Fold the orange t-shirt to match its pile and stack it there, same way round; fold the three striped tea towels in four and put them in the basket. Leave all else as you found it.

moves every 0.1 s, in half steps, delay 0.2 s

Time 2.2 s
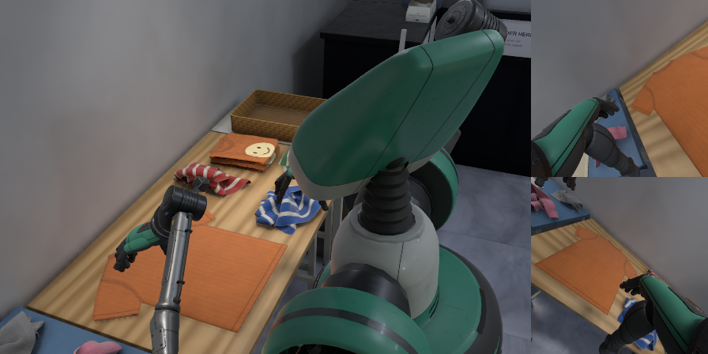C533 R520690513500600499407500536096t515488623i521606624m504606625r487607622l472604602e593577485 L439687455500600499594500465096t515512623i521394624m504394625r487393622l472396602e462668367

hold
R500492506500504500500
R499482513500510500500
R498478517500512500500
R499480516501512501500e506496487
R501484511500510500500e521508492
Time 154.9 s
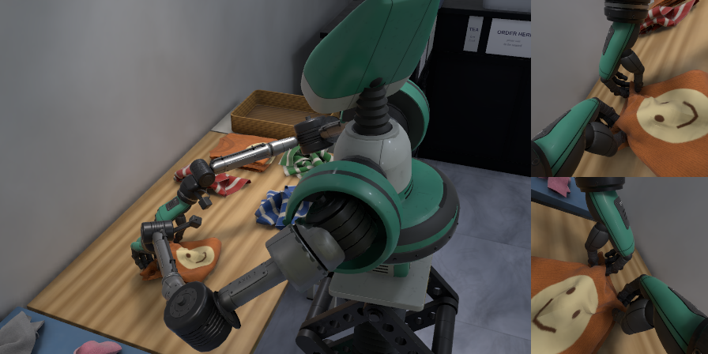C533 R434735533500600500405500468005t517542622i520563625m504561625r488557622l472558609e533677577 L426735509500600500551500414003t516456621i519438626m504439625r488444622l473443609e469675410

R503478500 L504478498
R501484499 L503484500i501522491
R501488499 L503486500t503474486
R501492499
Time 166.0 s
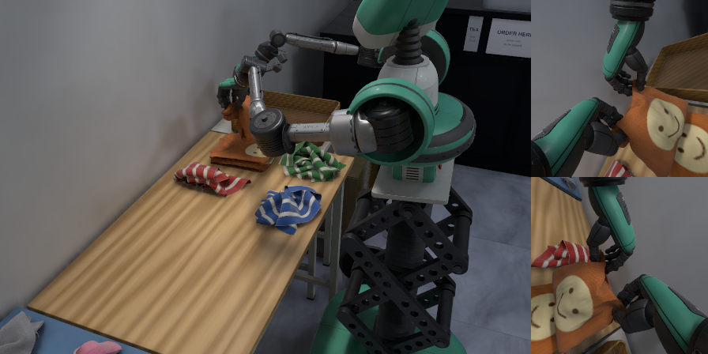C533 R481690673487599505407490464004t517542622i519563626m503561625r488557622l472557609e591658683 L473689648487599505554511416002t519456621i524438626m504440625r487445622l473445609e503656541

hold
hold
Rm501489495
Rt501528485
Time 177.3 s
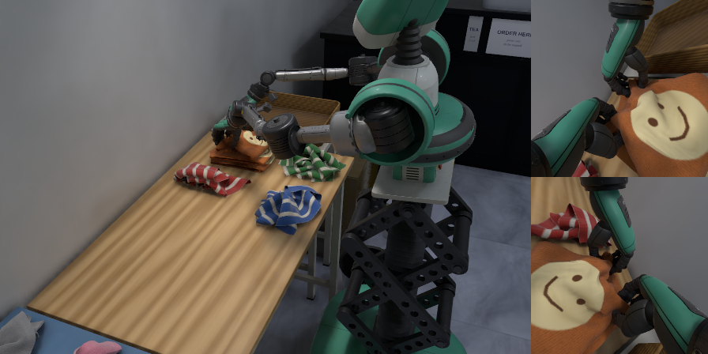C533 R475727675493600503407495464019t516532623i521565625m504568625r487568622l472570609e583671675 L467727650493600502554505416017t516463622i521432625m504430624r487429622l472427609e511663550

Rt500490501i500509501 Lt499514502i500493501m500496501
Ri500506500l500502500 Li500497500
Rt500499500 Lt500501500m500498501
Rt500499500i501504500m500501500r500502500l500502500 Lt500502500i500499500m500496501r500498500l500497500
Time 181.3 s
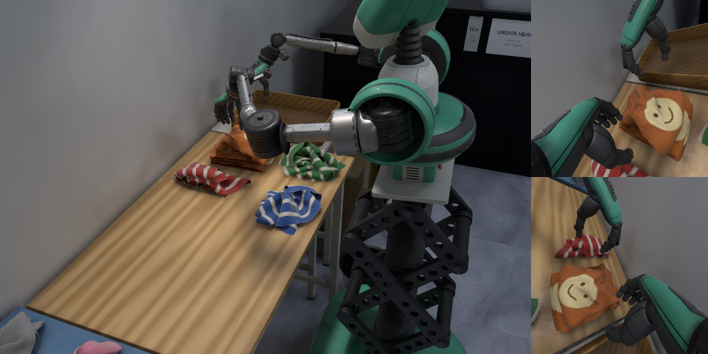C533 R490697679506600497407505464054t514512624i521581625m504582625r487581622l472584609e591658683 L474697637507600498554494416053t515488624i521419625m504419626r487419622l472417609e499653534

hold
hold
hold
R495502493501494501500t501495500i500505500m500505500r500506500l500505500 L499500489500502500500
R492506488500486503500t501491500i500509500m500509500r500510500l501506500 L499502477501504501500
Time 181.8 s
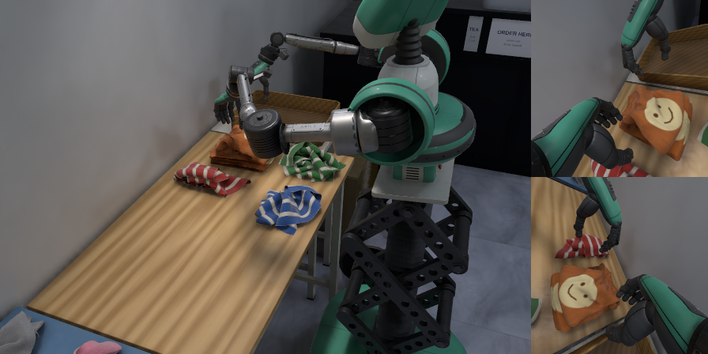C533 R490697679506600497407505464054t514512624i521581625m504582625r487581622l472584609e591658683 L474697637507600498554494416053t515488624i521419625m504419626r487419622l472417609e500652534

R487510478500478503500 L498504463501508501500
R484514473500472503500t500495500l500504499 L499504453500510503500e487502448
R483516471500470503500 L499504448500512503500
R484516473500470503500 L497502449503512503500
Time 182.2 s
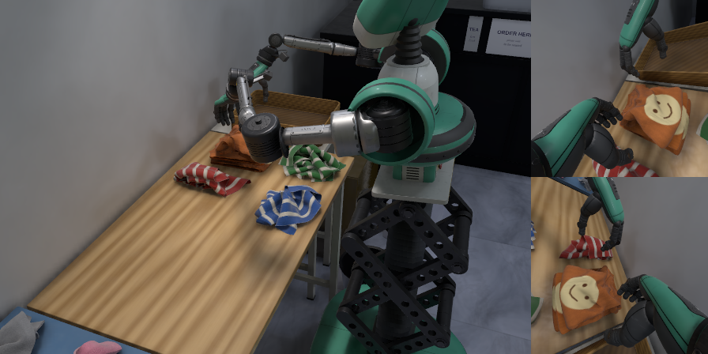C533 R488699675505600498412503453070t515504624i521589626m504590625r487590622l473589609e587660681 L474697631506600498551495414053t515488624i521419625m504419626r487419622l472417609e498653526

R484514473500470503500 L497504449501512501500
R483514471502470504500 L497502449500510503500
R483514471502470504500 L497504449500510503500
R484516473500470503500 L499504450501512501500
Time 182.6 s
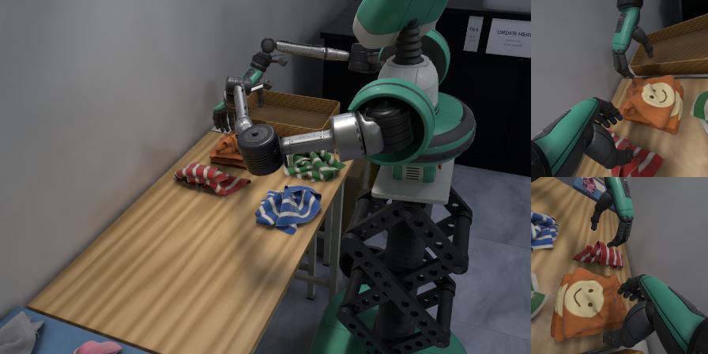C533 R485702670503600499424502435072t515503624i521590626m504590625r487591622l472592608e581662678 L473698620503600499543498410053t515488624i521419625m504419626r487419622l472417609e496655514

R483516474500470503500 L499504450501512501500
R483516474500470503500 L499504450500510503500
R486524477500472503500 L501506457500510503500
R490532481501474501500 L502508467501508501500e504498466
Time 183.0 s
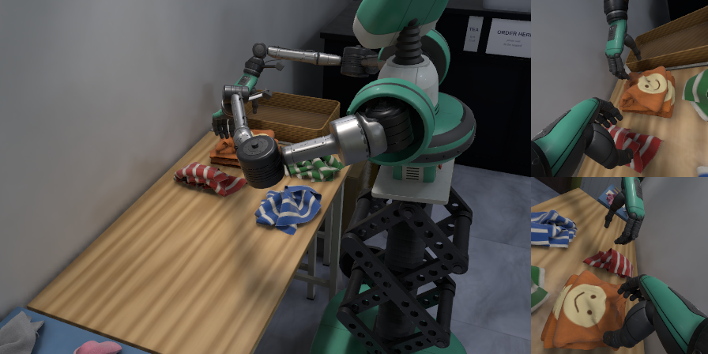C533 R481706663501600500443500418072t515503624i521590626m504590625r487591622l472592608e573664674 L473699608500600500535500406053t515488624i521419625m504419626r487419622l472417609e497656502

R494542486500476500500 L506512476500506500500
R497546489500480500500 L508512483499506499500
R498550493500488500500e485506487 L505508491
R499550499 L501502496
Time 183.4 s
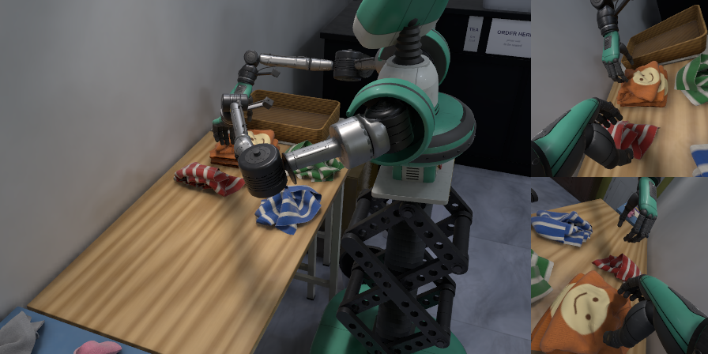C533 R479715659500600500459500409072t515503624i521590626m504590625r487591622l472592608e567666669 L474702602500600500530500404053t515488624i521419625m504419626r487419622l472417609e498656497

R500544500
R501538499
R501528501
R500520500
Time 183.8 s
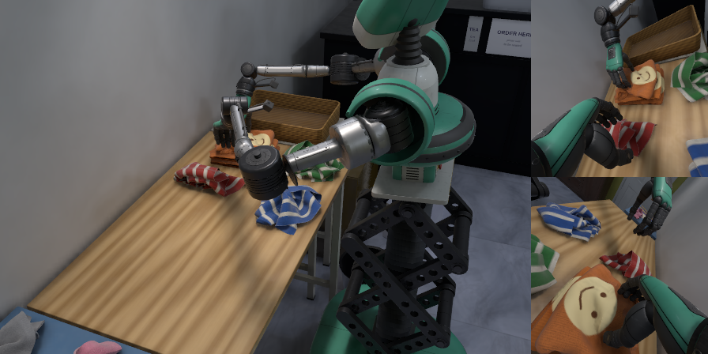C533 R479724659500600500461500408072t515503624i521590626m504590625r487591622l472592608e566668667 L474702602500600500529500404053t515488624i521419625m504419626r487419622l472417609e498656496

R500514500
Ri500501500
hold
Rr501499500
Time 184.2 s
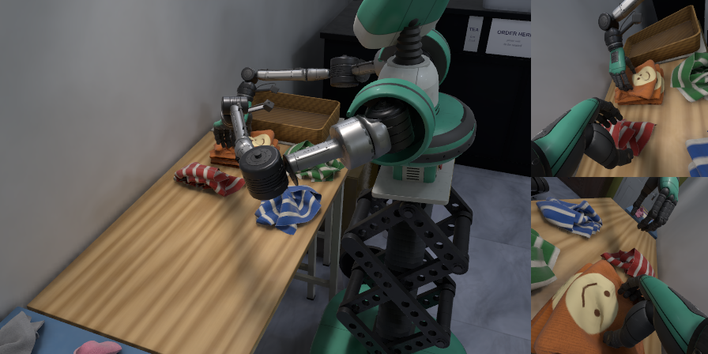C533 R479726659499600499461499408072t515503624i521590625m504590625r487591622l472592608e565668666 L474702602500600500529500404053t515488624i521419625m504419626r487419622l472417609e498656496

hold
Rr501499499
Rm500501501
hold
Rr500501500
Rt501501500
Ri500502500r499501501
hold
Rm500502501
R501508501
hold
R501506499
R501506499m500501500
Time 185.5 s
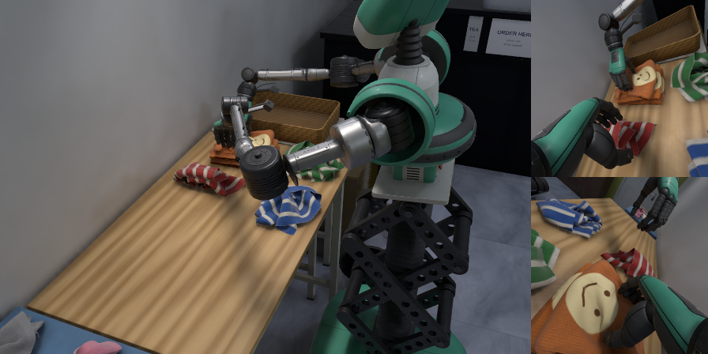C533 R479726659499600499461499408072t515503624i521591626m504591626r487591622l472592608e565668666 L474702602500600500529500404053t515488624i521419625m504419626r487419622l472417609e498656496

R500506500i500501499r500499500 L497500500
R500504500
hold
hold
Ri500500501
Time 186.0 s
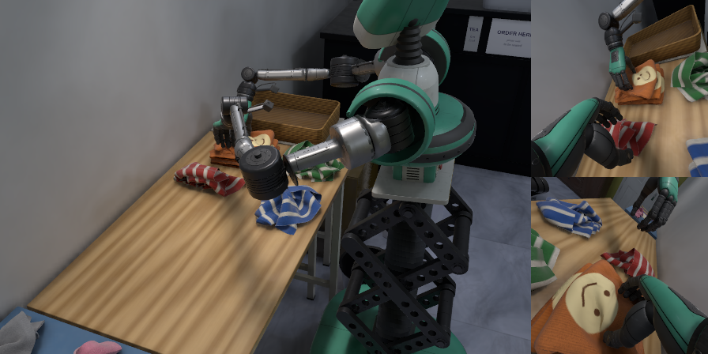C533 R478726659499600500461499408072t515503624i521591625m504591625r487591622l472592608e565668666 L474702602500600500529500404053t515488624i521419625m504419626r487419622l472417609e498656496

Rr500500499
hold
Rt500498500i500502500m500503500r500502500l500502499
R501504499m500504501r500503500
R500504497t500497500i500503500
R500504494t500495500i500505500m500506501r500503500l500504498
R498504493t500496500m500505500r500502500l500504499
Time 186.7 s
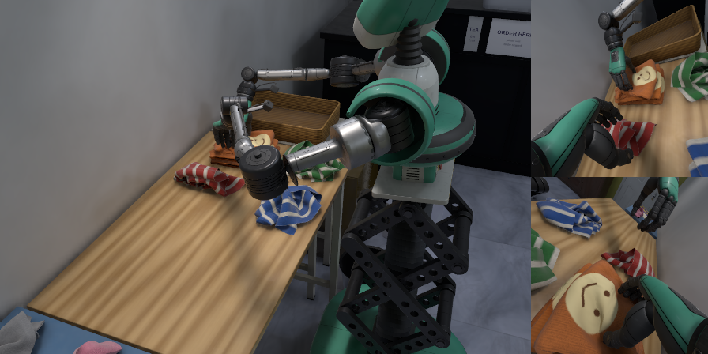C533 R478726659499600500461499408075t515502624i521592625m504592626r487593621l473592608e565668666 L474702602500600500529500404053t515488624i521419625m504419626r487419622l472417609e498656496

R498504493t500493500i501507500m500508500r500504500l500506498
R498504493i501505499m500507499
R498504493t500493499i501507499m499509499r500505500l500504498
Rt500494499i500506499m499508499r500506500l499504498
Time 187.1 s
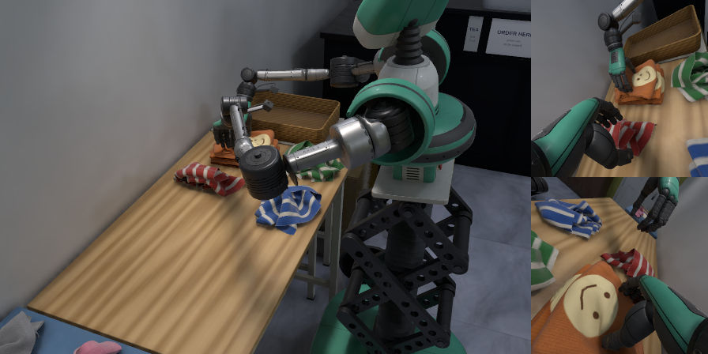C533 R478726658500600500461500408089t515495624i521599625m504599626r488596621l473596606e565668666 L474702602500600500529500404053t515488624i521419625m504419626r487419622l472417609e498656496

R498502496t500494498i500506499m500507499r500507500l499505498
R497502495t500495498m500505499r500507500l499505498
R497502495t501496498i500502499m500504500r500507500l500505498
R498502496i499501499m500498501
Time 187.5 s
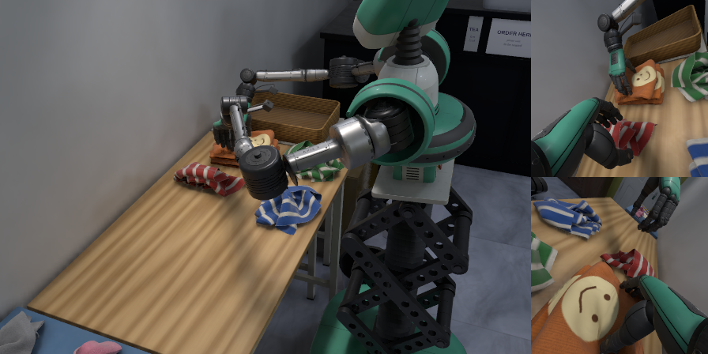C533 R478726657500600500461500408096t515489623i522606624m504607624r488603621l472600605e565668665 L474702602500600500529500404053t515488624i521419625m504419626r487419622l472417609e498656496

R498502496t501497499i499503499m500498501r500505499l500503498
R500504494t500499500i499501500
Rt500501500i500499500
Rt500504501i500497501r500499500l500500501
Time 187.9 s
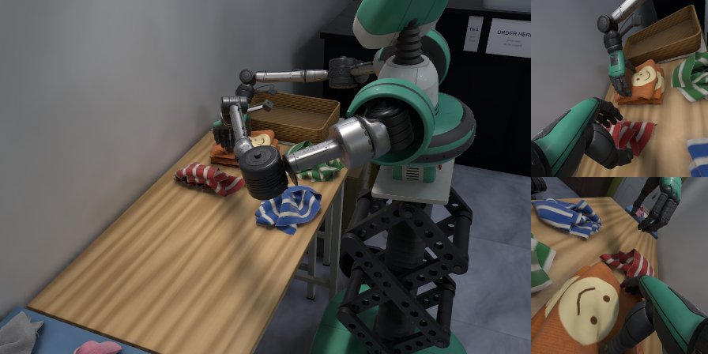C533 R477727656500600500461500408096t515485621i521609623m504606625r488609621l472604602e564669665 L474702602500600500529500404053t515488624i521419625m504419626r487419622l472417609e498656496

R500500500t501505501r500497501
Rt501507502l500500501
Rt501507502i500499501
Rr500499500
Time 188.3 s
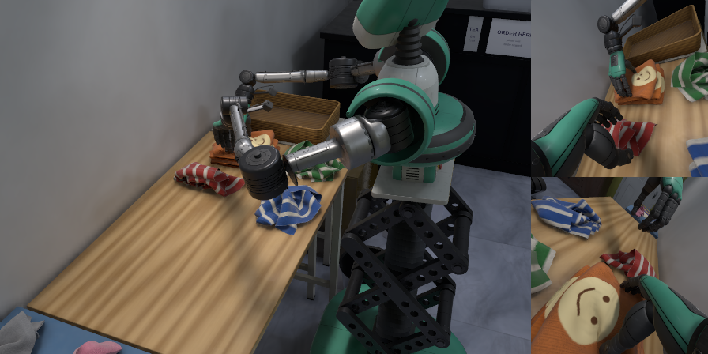C533 R477727656500600500461500408096t515489622i521606624m504606625r488608621l472603603e564669665 L474702602500600500529500404053t515488624i521419625m504419626r487419622l472417609e498656496

Rt501503501
R500496500l500501500
R500486500t500501500
R500472500i501501500
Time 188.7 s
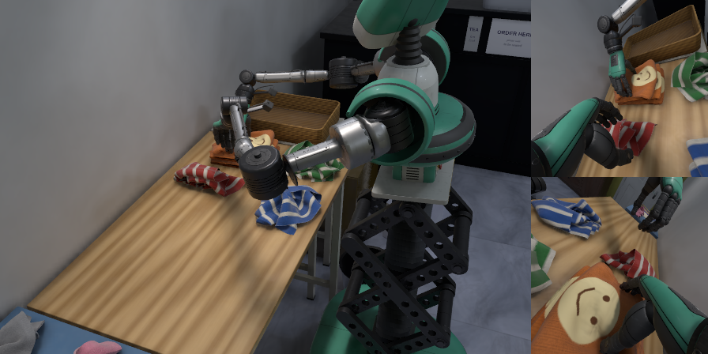C533 R477726656500600500461500408096t516491623i521604625m504606625r488607621l472604602e564669665 L474702602500600500529500404053t515488624i521419625m504419626r487419622l472417609e498656496

R501458501
R503452505500504500500t499510502i500496501m500495500r500495500l500497502
R508456512500514500500t499514501i500490501m500490500r500489500l500493504
R513462522500522497500t499515501i500486501m500488500r500488500l501491504
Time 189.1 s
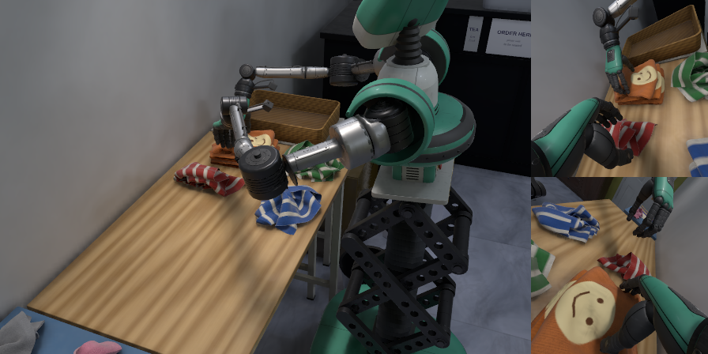C533 R477719656500600500460500408096t516494624i521604625m504605625r488606621l472604603e566667667 L474702602500600500529500404053t515488624i521419625m504419626r487419622l472417609e498656496

R516470527500528497500i500489500m500488500r500488500l501491504
R517472529500530497500t500502500i500490499m500488500r500488500l501491503
R519472530500530497500t500501500i500497500m500495500r500495500l500492502
R519472530500530497500t500501500i500496500m500495500r500495500
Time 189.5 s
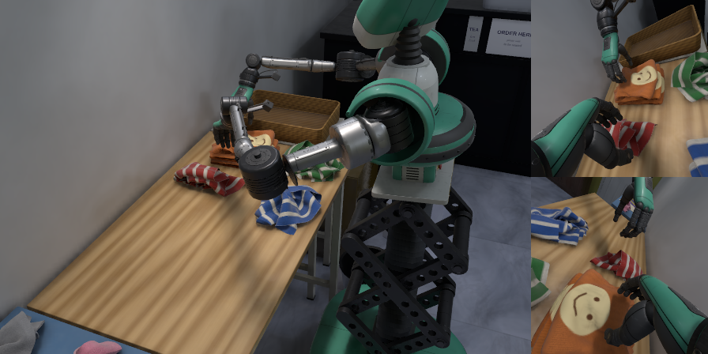C533 R480712662502600500443501418066t515508625i521588626m504590625r488590621l473593608e573665673 L474702602500600500529500404053t515488624i521419625m504419626r487419622l472417609e498656496

R516474530499532499500t500509500i500495500
R517474532499532499500t500499500i500500499m500499500r500499500
R519472530500530497500t500504500i500498500m500498500r500499500e535482521
R519472530500530497500t500497500i500501500
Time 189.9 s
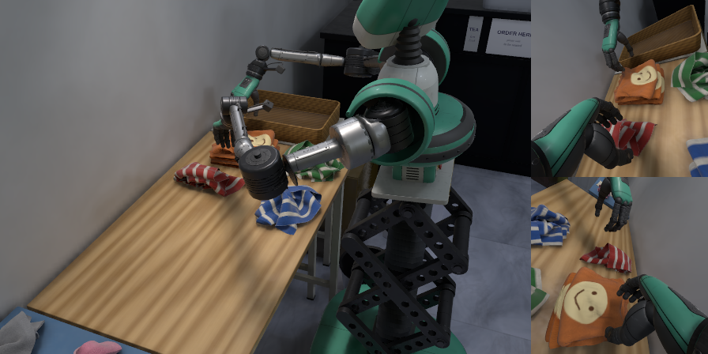C533 R484706668503600499425502434057t515513625i521583625m504586625r488586621l473587609e581664677 L474702602500600500529500404053t515488624i521419625m504419626r487419622l472417609e498656496

R517472529500530497500
R517474529500530497500
R514476526500526497500
R513482522500522497500
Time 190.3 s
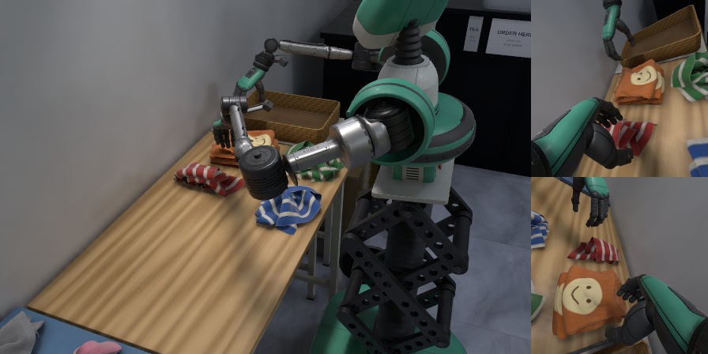C533 R488700675505600498412504452059t515510625i521584625m504584625r488585621l473587609e588660681 L474702602500600500529500404053t515488624i521419625m504419626r487419622l472417609e498656496

R509486516500516497500
R506490511500510500500
R503494505500504500500
hold
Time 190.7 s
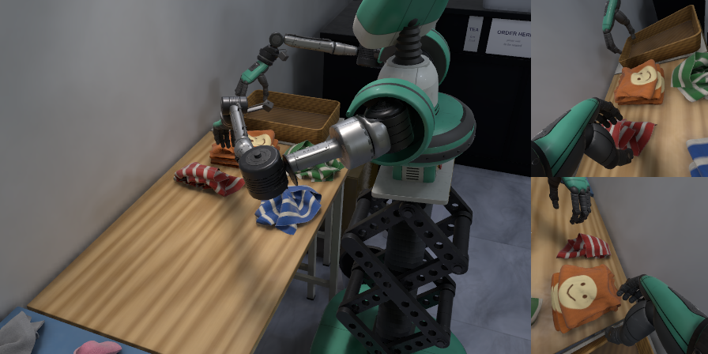C533 R490697679506600497407505463059t515510625i521584625m504584625r488585621l473587609e591658682 L474702602500600500529500404053t515488624i521419625m504419626r487419622l472417609e498656496

hold
R494504492500506500500t500495500i500505500m500505500r500504500l500503500
R488510484501510501500t500492500i500507500m500507500r500507500l500505499
R480518474501516501500
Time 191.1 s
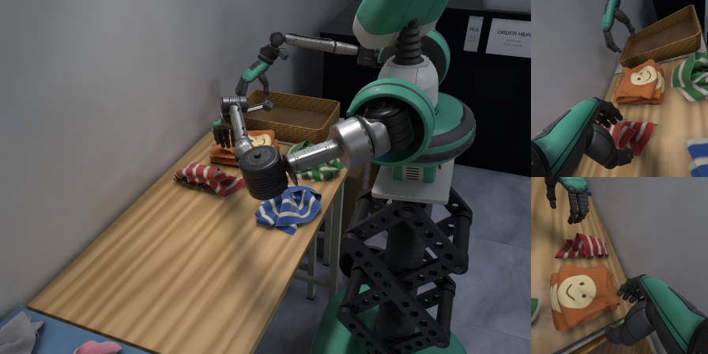C533 R490697678506600497406505465061t515509625i521585625m504585625r488586621l472588609e591658682 L474702602500600500529500404053t515488624i521419625m504419626r487419622l472417609e498656496

R477522469503522503500l500503499
R474522466503524503500
R473522465502524504500
R471524466502524504500
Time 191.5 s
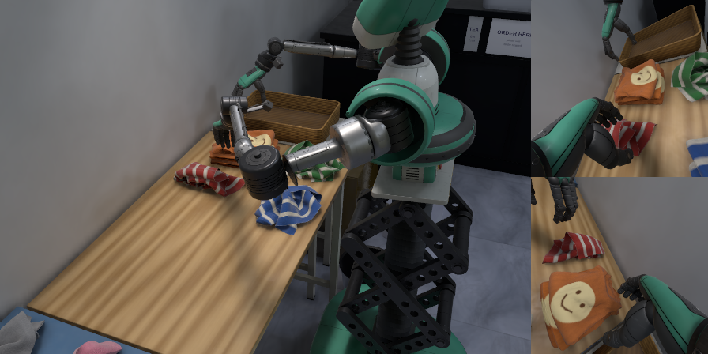C533 R485702672505600498402504480074t515502625i521591625m504591625r488592621l472593608e590660681 L474702602500600500529500404053t515488624i521419625m504419626r487419622l472417609e498656496

R471524466503524503500
R473524465503524503500
R473522465503524503500
R474522466501524501500e475510486
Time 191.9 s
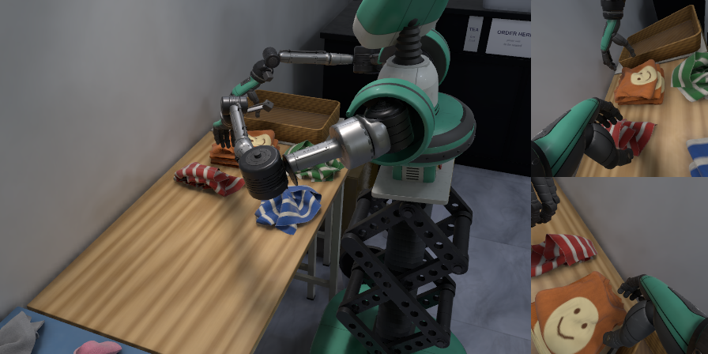C533 R478708664502600499400502500074t515502625i521591625m504591625r488592621l472593608e585664679 L474702602500600500529500404053t515488624i521419625m504419626r487419622l472417609e498656496

R474524466501522501500
R477530472503520503500
R484538475501518501500
R490542481501514501500
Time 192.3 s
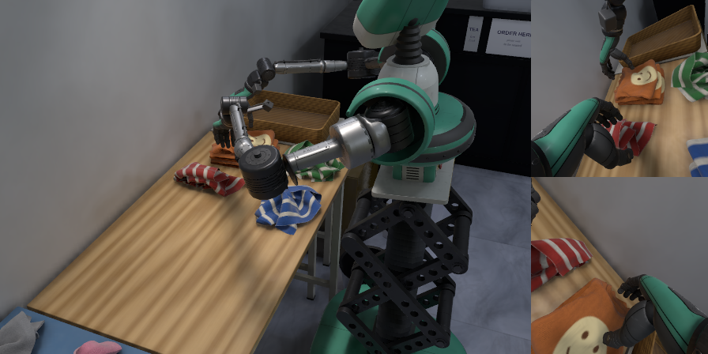C533 R473714657501600500401501516074t515502625i521591625m504591625r488592621l472593608e580667675 L474702602500600500529500404053t515488624i521419625m504419626r487419622l472417609e498656496

R495542485500510500500
R498542490500506500500
R500538497
R500530500
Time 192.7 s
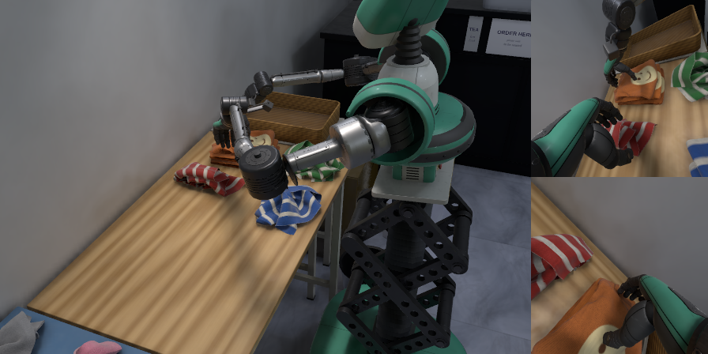C533 R472722654501600500403501522074t515502625i521591625m504591625r488592621l472593608e578671672 L474702602500600500529500404053t515488624i521419625m504419626r487419622l472417609e498656496

R500520500
R500510500
hold
hold
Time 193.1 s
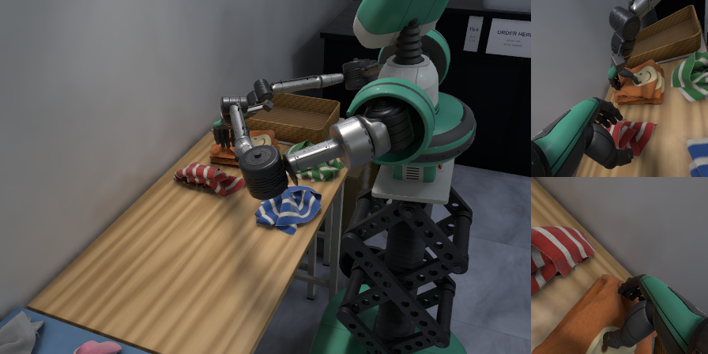C533 R472726654500600500403500522074t515502625i521591625m504591625r488592621l472593608e578673671 L474702602500600500529500404053t515488624i521419625m504419626r487419622l472417609e498656496

hold
Rt501501499i500501500
R501504499
hold
hold
R500504500
Rt500501501i501500500
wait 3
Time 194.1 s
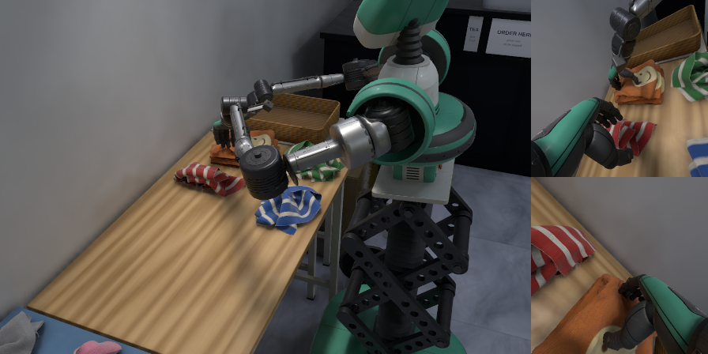C533 R472726654501600500403500523074t515502624i521591625m504591625r488592621l472593608e578673671 L474702602500600500529500404053t515488624i521419625m504419626r487419622l472417609e498656496

Rt501499500i501502500m500502500r500502500l500502500
R500506500i501503500
Rt501498500i501503500m500502500
Rt501497500i500504500m500502500r500502500l500502499
Ri500504500m500502500
Rt501497500
Rt501496500i500503500m500502500r500502500l500503499
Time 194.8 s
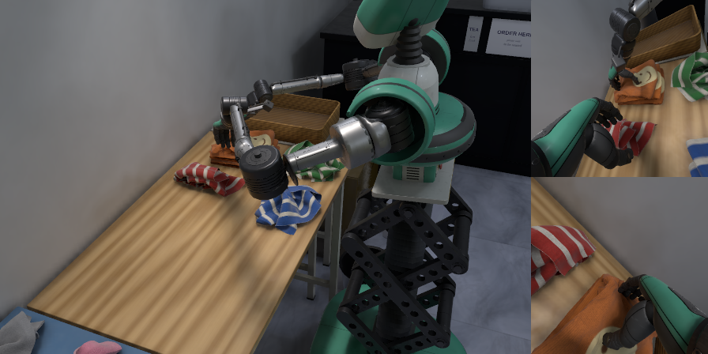C533 R471726654501600500403500523079t515500624i521595625m504594625r488595621l473594608e577673671 L474702602500600500529500404053t515488624i521419625m504419626r487419622l472417609e498656496

Rt501495500i500503500m500502500l500504498
Rt501494500
hold
Rt501493499i500501500m500502500r500502500l500502499
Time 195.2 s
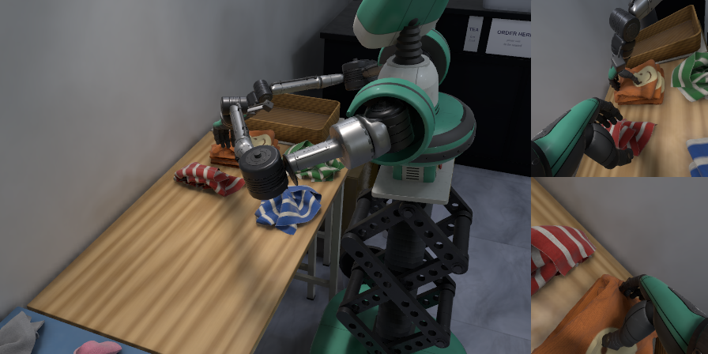C533 R471726654501600500403501522084t515498625i521599625m504596625r488597622l473597606e577673671 L474702602500600500529500404053t515488624i521419625m504419626r487419622l472417609e498656496

Rl500501500
R501504501t500493499i500503500m500504500r500504500l500502499
Rt500494499i500501500
Rt500493498m500503500r500503500l500502499
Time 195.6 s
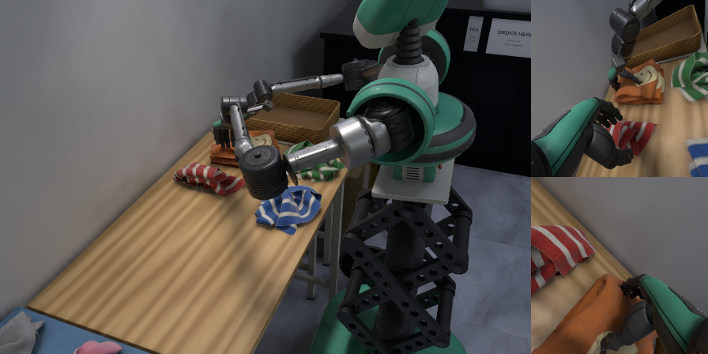C533 R471727654501600500403501522091t515494624i521601625m504598625r488599622l472599605e577673671 L474702602500600500529500404053t515488624i521419625m504419626r487419622l472417609e498656496

R501504501i499500500m500502500r500502500
Rt500494498i500502500m500503500r500503500l499505498
R500504500t500495498i500502500m500503500r500503500
hold
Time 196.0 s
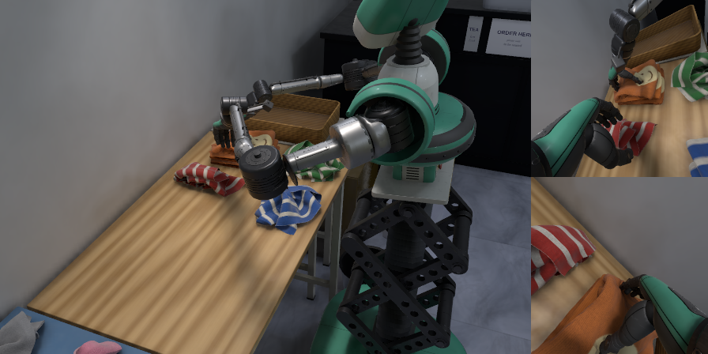C533 R471727654501600500403501522096t515488623i521603625m504602625r488603622l472601604e577673671 L474702602500600500529500404053t515488624i521419625m504419626r487419622l472417609e498656496

R501504501
Rt501499499
R503504500t501501500
R503504500t501503501
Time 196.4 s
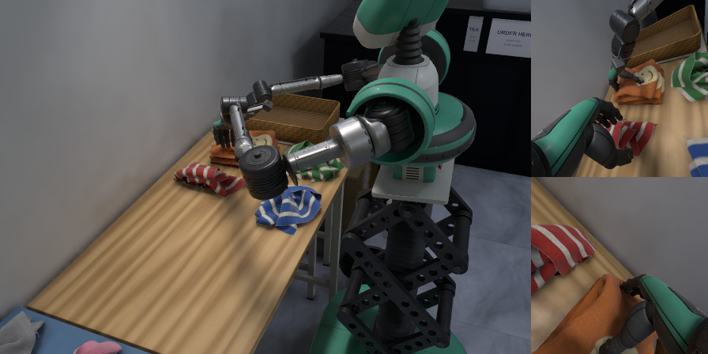C533 R471727654501600500403501522096t515487622i521603625m504604625r488604622l472601604e577673670 L474702602500600500529500404053t515488624i521419625m504419626r487419622l472417609e498656496

Rt502504501
R501504501t502505501
Rt502506501
hold
hold
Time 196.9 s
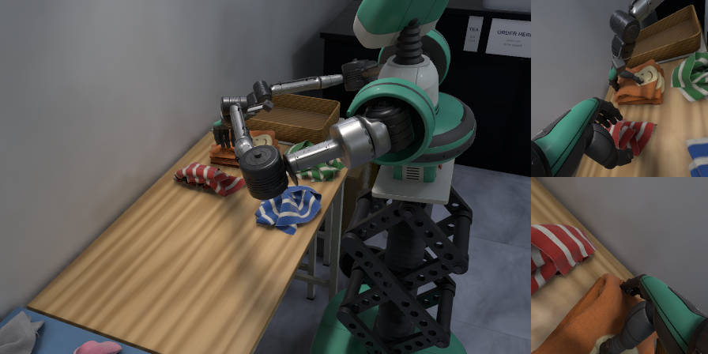C533 R471727654501600500403501522096t516490623i521604625m504604625r488604622l472601604e577673670 L474702602500600500529500404053t515488624i521419625m504419626r487419622l472417609e498656496

hold
Rt501504501
hold
hold
hold
hold
Rt500505501
hold
R500506500
hold
R499504501
hold
hold
hold
hold
Rt501505501
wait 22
Rt501506502i500498501m500498500r500498500l500501500
Rt501503501i500502499m500502500r500502500l500503498
hold
Ri500503499
